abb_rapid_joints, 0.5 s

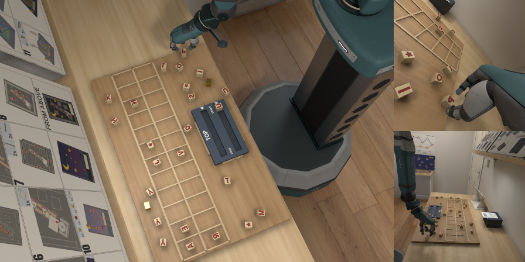R joints 27 56 123 -37 -14, 472 -203 59, -4 -14 -99, 96 -27 0, 17, tips 15 24 125, 15 69 125, 6 44 74. Torso joints 779. Base. Camera 753 526 1206, -17 -35 -92, -92 38 2
MoveAbsJ [27.0,55.8,123.1,-36.5,-14.3], vmax, fine, tool0;
g_MoveTo 17.4;
Set_thumb [15.0,24.0,124.7];
Set_index [15.2,69.2,125.3];
Set_middle [6.4,43.5,74.0];
Set_torso [778.5];
Set_base [0.0,0.0,0.0];

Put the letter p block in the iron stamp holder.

MoveAbsJ [26.7,59.2,121.2,-37.9,-14.1], vmax, fine, tool0;
g_MoveTo 9.6;
Set_thumb [15.0,30.0,124.7];
Set_index [15.2,65.2,125.3];
Set_middle [6.4,43.6,74.3];
Set_base [0.1,0.0,0.0];
